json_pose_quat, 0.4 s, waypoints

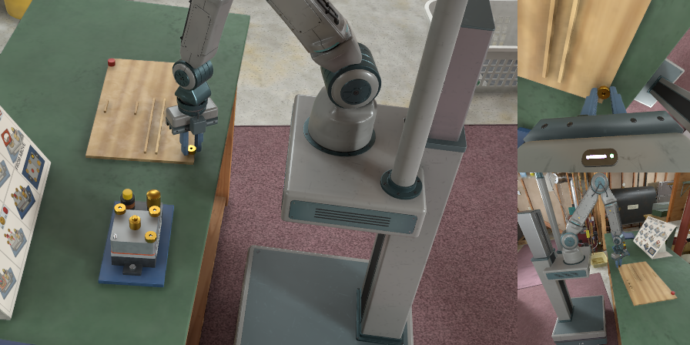R 398 5 27, -1 0 -100, -84 -53 1, 22. Base. Camera 194 1416 1286, 2 -73 -68, -99 -10 8
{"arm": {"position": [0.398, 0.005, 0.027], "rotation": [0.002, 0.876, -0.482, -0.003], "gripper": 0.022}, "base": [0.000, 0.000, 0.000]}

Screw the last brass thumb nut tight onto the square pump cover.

{"arm": {"position": [0.403, 0.029, 0.069], "rotation": [0.001, 0.907, -0.422, -0.003], "gripper": 0.000}}
